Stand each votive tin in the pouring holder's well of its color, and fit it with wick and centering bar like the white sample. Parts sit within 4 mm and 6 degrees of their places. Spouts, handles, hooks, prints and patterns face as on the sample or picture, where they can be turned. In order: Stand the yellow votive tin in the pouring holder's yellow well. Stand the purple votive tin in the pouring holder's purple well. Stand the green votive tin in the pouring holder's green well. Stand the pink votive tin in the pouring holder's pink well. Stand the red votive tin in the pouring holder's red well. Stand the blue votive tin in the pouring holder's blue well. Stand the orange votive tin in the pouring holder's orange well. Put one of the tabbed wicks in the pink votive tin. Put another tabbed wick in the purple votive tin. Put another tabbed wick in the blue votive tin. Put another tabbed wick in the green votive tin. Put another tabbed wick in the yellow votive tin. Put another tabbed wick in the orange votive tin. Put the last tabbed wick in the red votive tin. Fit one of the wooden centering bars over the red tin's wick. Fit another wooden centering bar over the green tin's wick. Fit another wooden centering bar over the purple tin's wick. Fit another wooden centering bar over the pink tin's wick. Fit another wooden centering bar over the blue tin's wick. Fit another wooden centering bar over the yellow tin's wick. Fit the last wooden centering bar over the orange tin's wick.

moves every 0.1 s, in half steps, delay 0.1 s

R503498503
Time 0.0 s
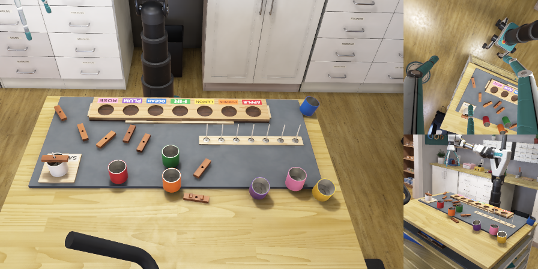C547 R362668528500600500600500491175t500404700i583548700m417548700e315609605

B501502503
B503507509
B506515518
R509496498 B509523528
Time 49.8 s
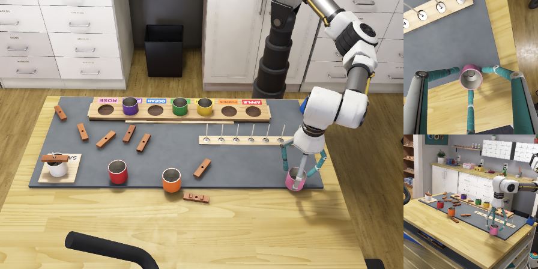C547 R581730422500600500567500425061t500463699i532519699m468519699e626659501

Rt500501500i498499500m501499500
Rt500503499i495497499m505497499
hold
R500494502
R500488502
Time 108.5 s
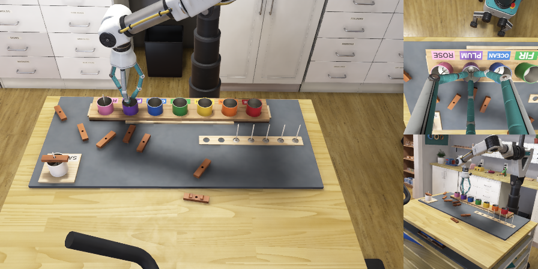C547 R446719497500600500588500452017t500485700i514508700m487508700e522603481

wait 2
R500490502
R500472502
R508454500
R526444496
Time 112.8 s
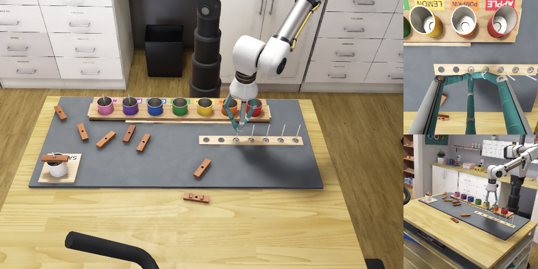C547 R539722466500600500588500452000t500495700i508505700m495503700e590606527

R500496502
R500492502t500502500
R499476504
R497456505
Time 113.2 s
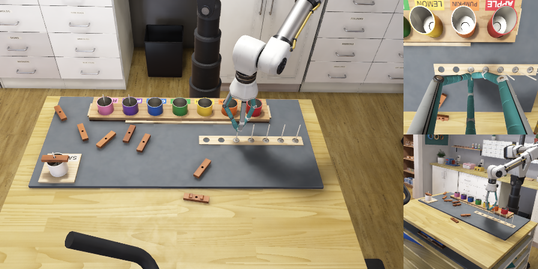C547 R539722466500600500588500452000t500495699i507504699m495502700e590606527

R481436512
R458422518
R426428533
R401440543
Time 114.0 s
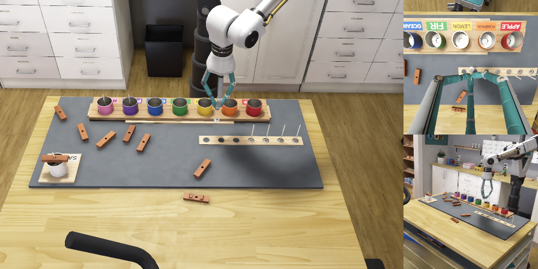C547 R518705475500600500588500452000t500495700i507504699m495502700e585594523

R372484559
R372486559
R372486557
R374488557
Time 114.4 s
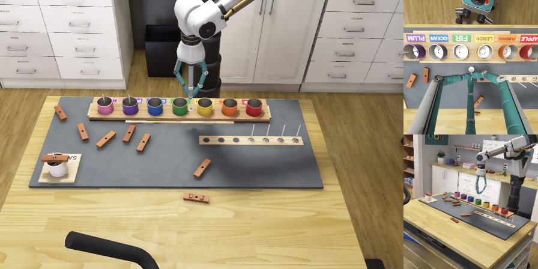C547 R497703484500600500588500452000t500495700i507504699m495502700e574592510

R379494556
R386500552
R411510542
R441518531
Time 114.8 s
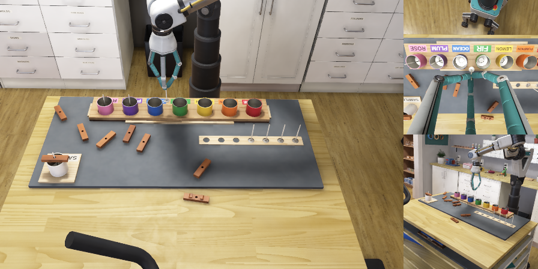C547 R476702493500600500588500452000t500495700i507504699m495502700e557592497

R469518517
R487510509
hold
hold
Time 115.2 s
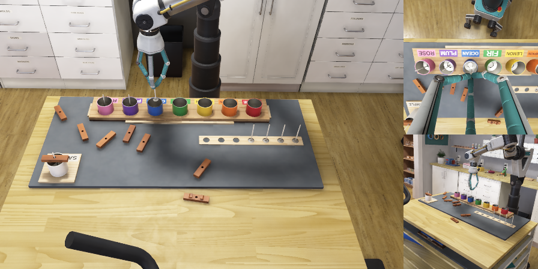C547 R468705497500600500588500452000t500495700i507504699m495502700e549594492

hold
hold
R497504503
R497518503
R495532505
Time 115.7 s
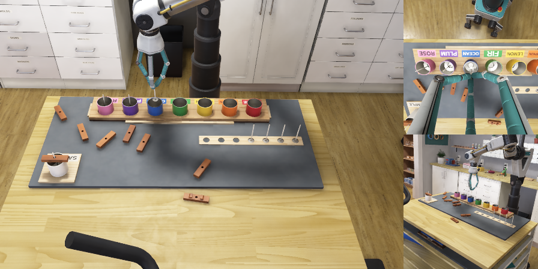C547 R468705497500600500588500452000t500495700i507504699m495502700e549594492

R495544505
R495550505498500500500
R497548503
R497542503
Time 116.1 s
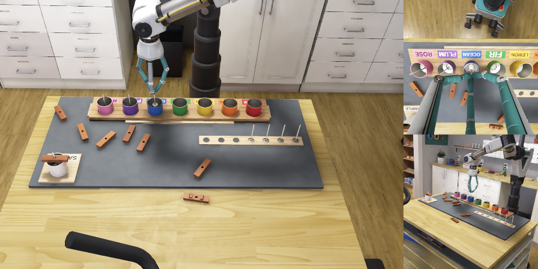C547 R467712497500600500588500452000t500495700i507504699m495502700e546597489

R499532504
R499520504
R499512504
hold
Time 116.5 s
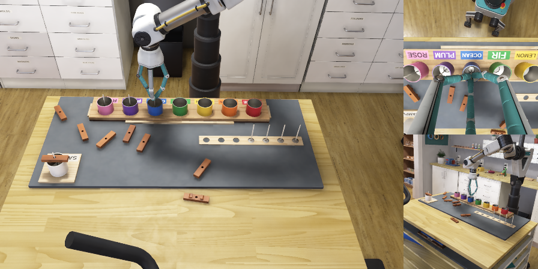C547 R467718497500600500588500452000t500495700i507504699m495502700e543599488

hold
Rt500501499i498499499m502499499
Rt500501500i499500500m501500500
Rt500499500i501500500m499500500
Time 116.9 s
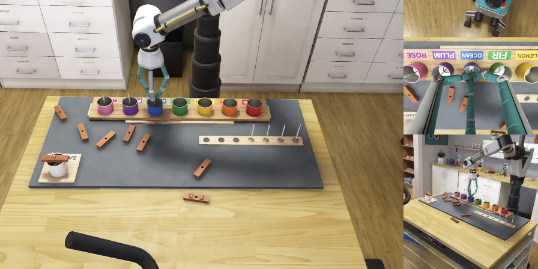C547 R467719497500600500588500452000t500495700i507504699m495502700e542599487

Rt500498500i502501500m498501500
Rt500497500i502501500m498501500
Rt500497500i502502500m497502500
Rt500492500i507504500m493504500
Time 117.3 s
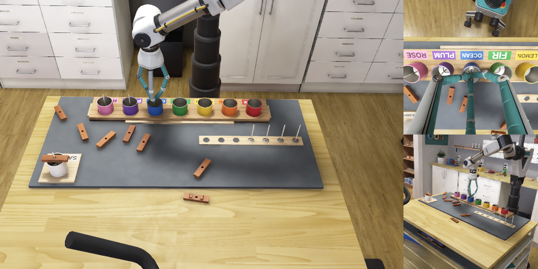C547 R467719497500600500588500452004t500492700i509505699m493503700e542599487

Ri505503500
Rt500495500i502501500m496503500
hold
hold
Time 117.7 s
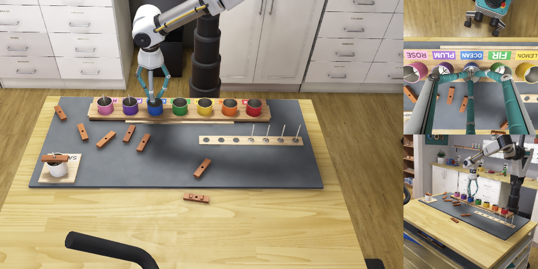C547 R467719497500600500588500452019t500484700i514508699m487508700e542599487

hold
R500490502
R500472502
R506454500
R526444494
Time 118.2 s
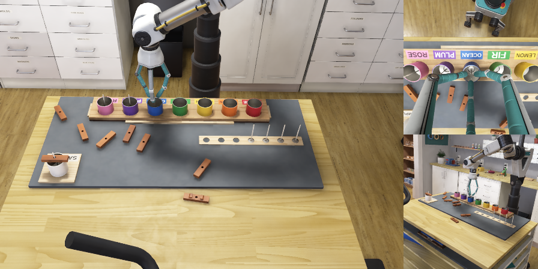C547 R467717497500600500588500452019t500484700i514508699m487508700e543599488

R553448485t500501500i499499500m501499500
R588460470
R611474462
R624486459
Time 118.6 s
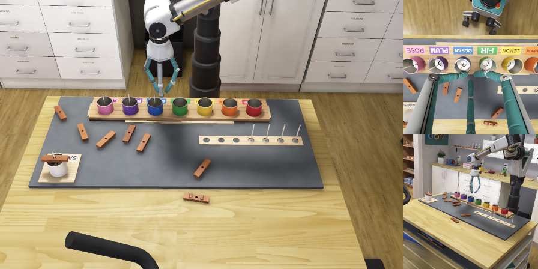C547 R478709493500600499588500452017t500485700i513507699m487507700e554594494

R628494458
R629498456
R629500454
R629500456
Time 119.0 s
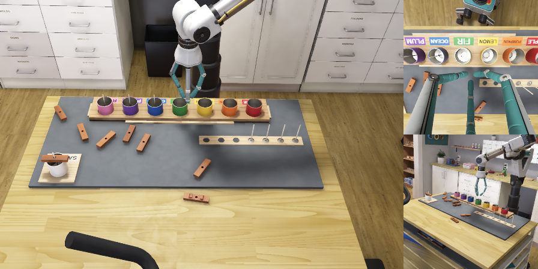C547 R500708485499600500588500452016t500485700i513507699m487507700e573592509

R631500455500500498500
R631500456
R629500456
R629500456
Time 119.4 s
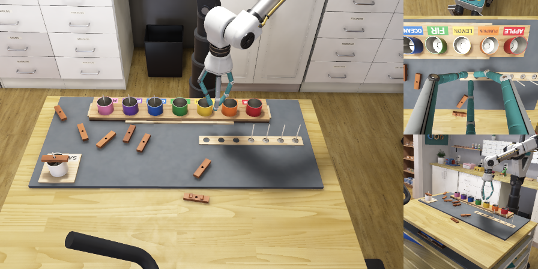C547 R522709477500600500588500452016t500485700i513507699m487507700e585594524

R624504457
R619510460
R601518466
R572524477
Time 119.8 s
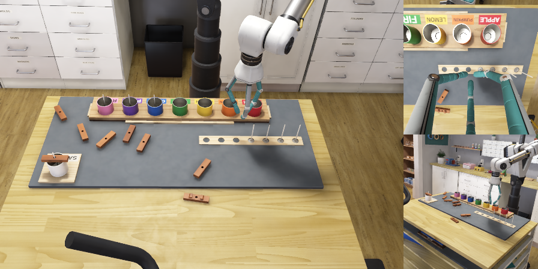C547 R544710470500600500588501452016t500485700i513507699m487507700e593598534

R545524486
hold
hold
hold
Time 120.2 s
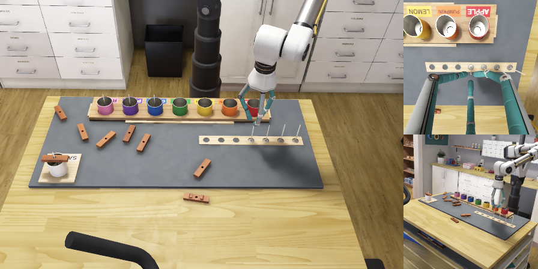C547 R552714467500600500588500452016t500485700i513507699m487507700e595602537

hold
R497498503
R498512501
R498528501
R500542502
R500544502t500502500i499500500m502499500
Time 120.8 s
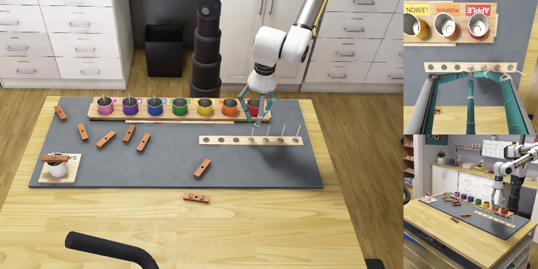C547 R552716467500600500588500452016t500485700i513507699m487507700e595604536

R500532502t500505500i496498500m505497500
Rt500505500
Rt500505500i496498500m505497500
R499498504t500505500i496498500m505497500
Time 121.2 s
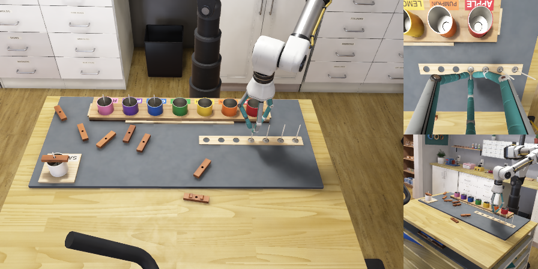C547 R552722467500600500588500452008t500489700i510506699m492505700e595608534

Rt500505500i496498500m505497500
Rt500505500i496498500
Rt500502499i498498499m503498498
R500492502
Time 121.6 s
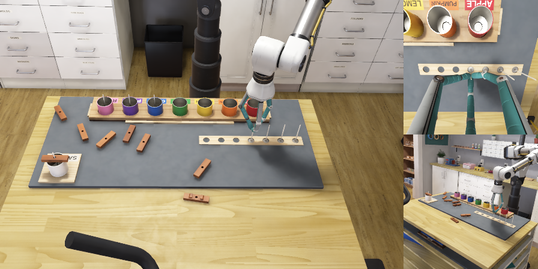C547 R552722467500600500588500452000t500494700i507505700m495503700e595608534

R498476501
R495454503
R478432513
R457416524
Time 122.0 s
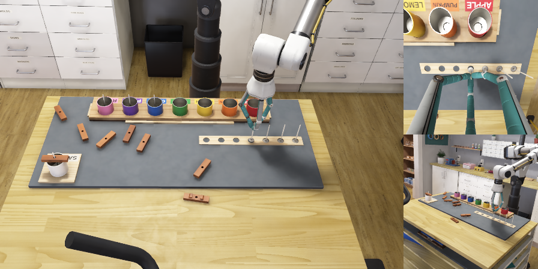C547 R552719466500600500588500452000t500494700i507504700m496502699e595606535

R426422539
R400436553
R379456562
R372472565
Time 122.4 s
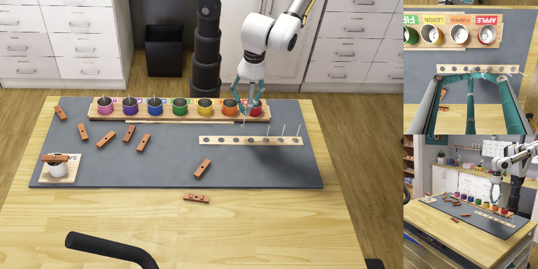C547 R541707472500600500588500452000t500494700i507504700m496502699e593598536

R370480566
R370484566
R371486569
R371488569
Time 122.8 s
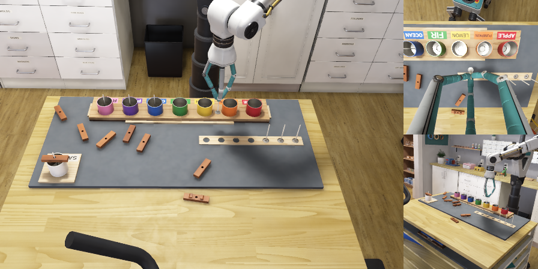C547 R520703482501600500588499452000t500494700i507504700m496502699e588593528

R376492566
R383500563
R407512549
R435520535
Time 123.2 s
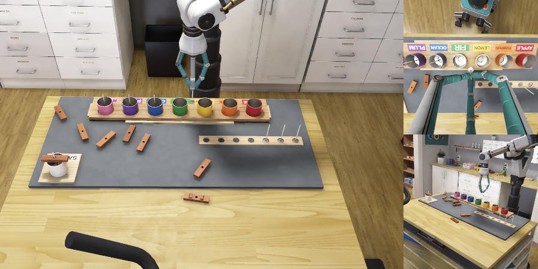C547 R498702493501600500588499452000t500494700i507504700m496502699e576591513

R466518520
hold
hold
hold
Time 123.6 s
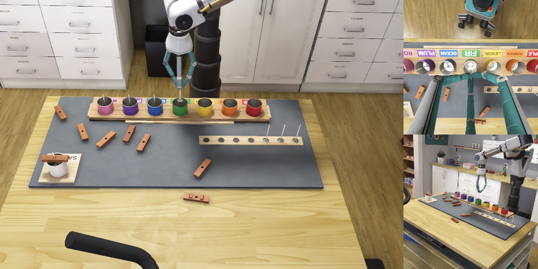C547 R490705497500600500588500452000t500494700i507504700m496502699e570593506

hold
hold
R499510504
R499526506
R499540506
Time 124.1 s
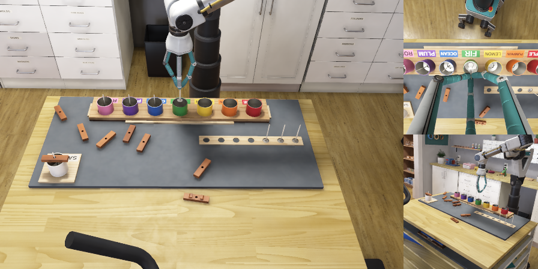C547 R490705498500600500588500452000t500494700i507504700m496502699e570593506

R497548505
R499548506
R499544506
R499536504
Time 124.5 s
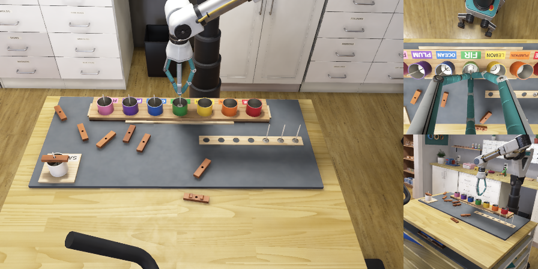C547 R490713498500600500588500452000t500494700i507504700m496502699e568597503

R499526504
R499516504
R497508503
hold
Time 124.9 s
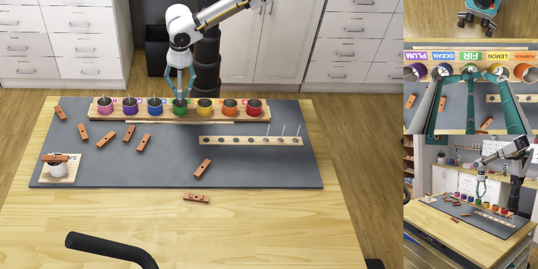C547 R490719498500600500588500452000t500494700i507504700m496502699e566600501

Ri498499499
Rt500501500i499499500m501500500
Rt500499500i501500500m499500500
Ri501501500m499501500
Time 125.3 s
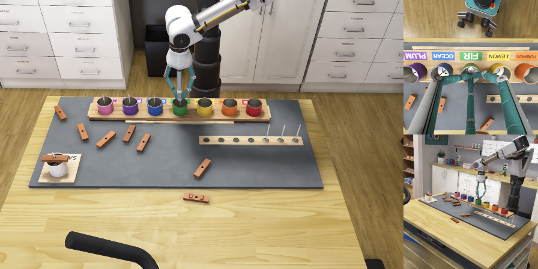C547 R490719498500600500588500452000t500494700i507504700m496502699e566600501

Rt500498500i502501500m498501500
Rt500497500i502501500m498501500
Rt500494500i505503500m494503500
Rt500493500i505503500m493504500
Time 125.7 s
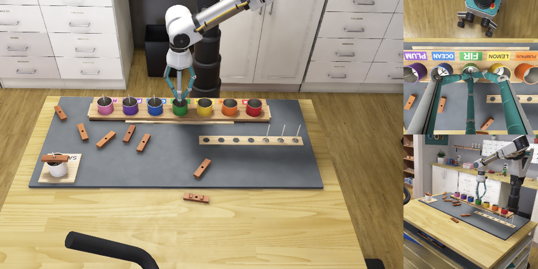C547 R490719498500600500588500452005t500491700i509505700m494503699e566600501

Ri503502500m494504500
hold
hold
hold
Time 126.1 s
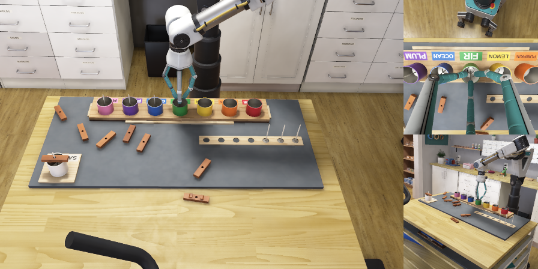C547 R490719498500600500588500452019t500484700i514508700m486508699e566600501

R500490502
R500472502
R508454500
R527442490
R557446479t500501500i499499500m501499500
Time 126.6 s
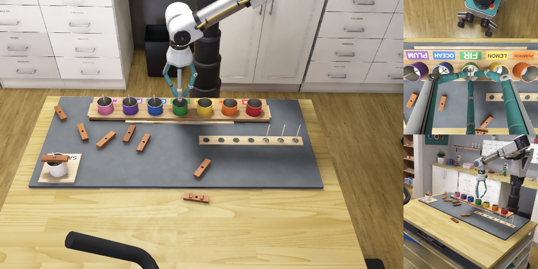C547 R490716498500600500588500452019t500484700i514508700m486508699e568598502

R589460465
R615476455
R626488449
R631494448
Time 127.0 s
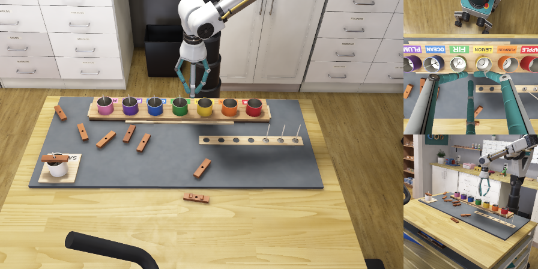C547 R503709493500600500588500452017t500485700i513507700m487507699e579593516

R631498448
R631500448
R631500448
R631500446
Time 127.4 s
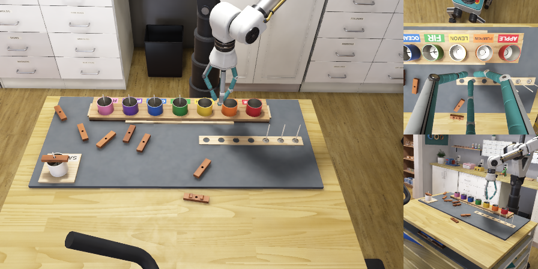C547 R526708483500600500588500452017t500485700i513507700m487507699e590595532

R631502448
R626504449
R619510452
R603516458
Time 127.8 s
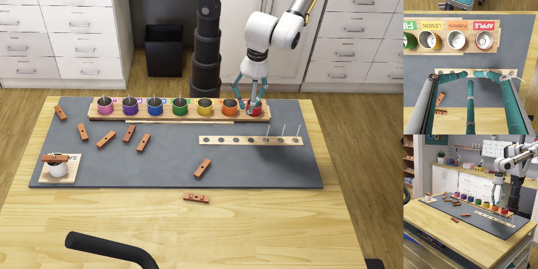C547 R549709474500600500588501452017t500485700i513507700m487507699e596599541

R575524471
R545524485
R520516495
hold
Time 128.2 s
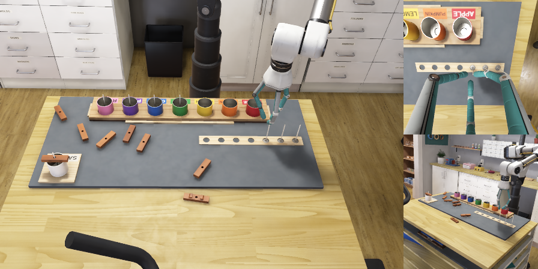C547 R564713468499600500588501452017t500485700i513507700m487507699e598605544

hold
hold
hold
R500510502
R500528502
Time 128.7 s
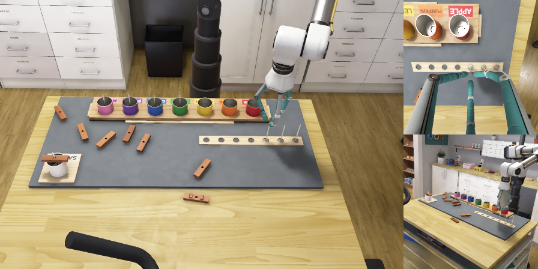C547 R565714467500600500588500452017t500485700i513507700m487507699e598606543

R500542502
R500544502t500502500i498499500m501500500
R500532502t500506500i495497500m504498500
Rm504498500
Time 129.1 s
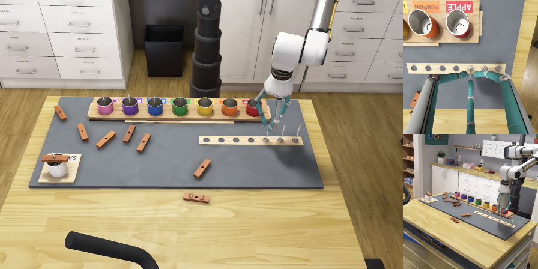C547 R565720467500600500588500452016t500486700i512507700m487507699e598610542

Rt500506500i495497500m504498500
Rt500506500i495497500m504498500
Rt500506500i495497500m504498500
Rt500501500i499499500m504498500
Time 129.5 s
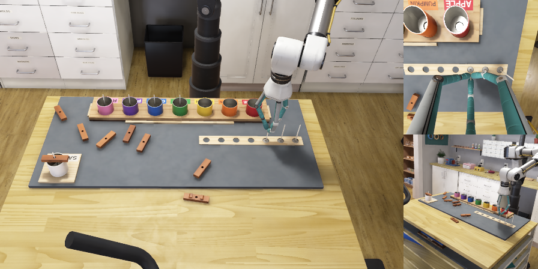C547 R565722467500600500588500452002t500494700i506503700m492504699e598611542

Rt500503499i496498498m503498499
Rt500503498
R499496504
R499492504
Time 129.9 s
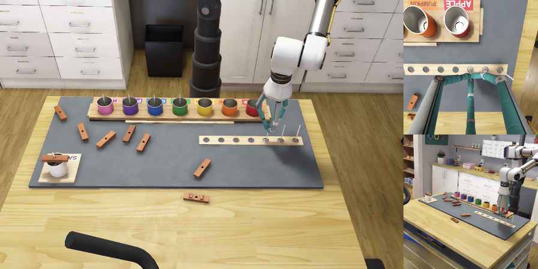C547 R565722467500600500588500452000t500495700i505503700m493504700e598611542

R499476504
R497458503
R485436509
R470420519
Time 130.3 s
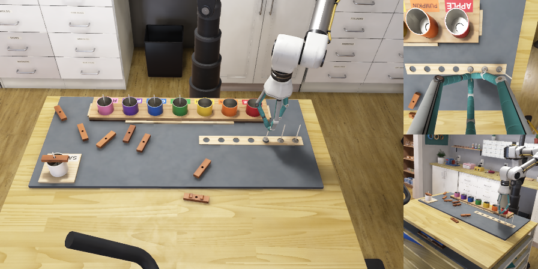C547 R565719467500600500588500452000t500495699i505503700m493504700e598609543

R444420535
R419430550
R398450561
R388466569
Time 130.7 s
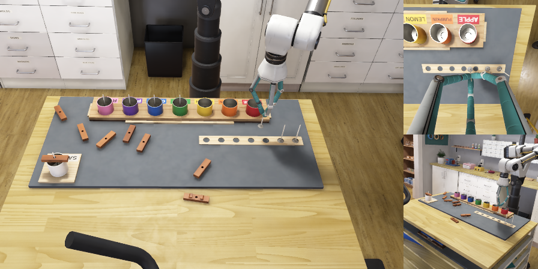C547 R557707472500600500588499452000t500495699i505503700m493504700e598601545

R385478570
R385484572
R385486570
R385490572
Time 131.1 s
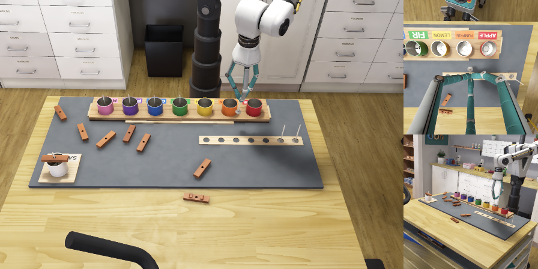C547 R538702483501600499588499452000t500495699i505503700m493504700e596596543

R390496567
R398502561
R422512548
R446520534
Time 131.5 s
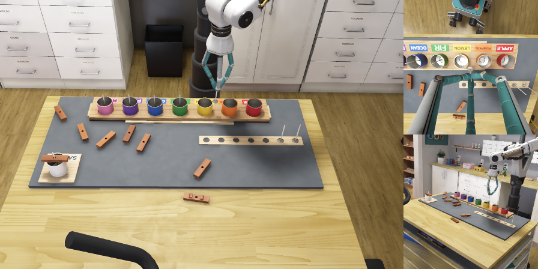C547 R519702494501600500588499452000t500495699i505503700m493504700e591594534

R472518520
hold
hold
hold
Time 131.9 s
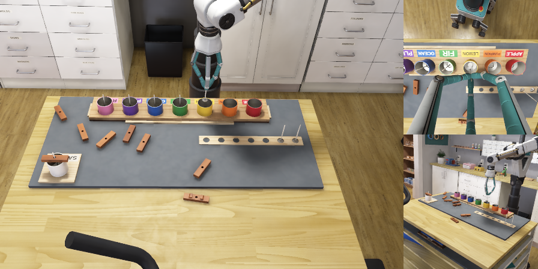C547 R512705498500600500588500452000t500495699i505503700m493504700e588595528

hold
R497498503
R499510504
R500524502
R500540502
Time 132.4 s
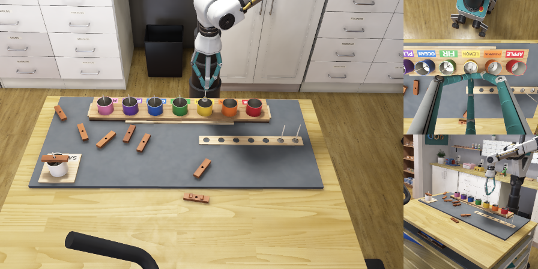C547 R512705498500600500588500452000t500495699i505503700m493504700e588596528

R500548500
R500550502
R500544502
R499536504
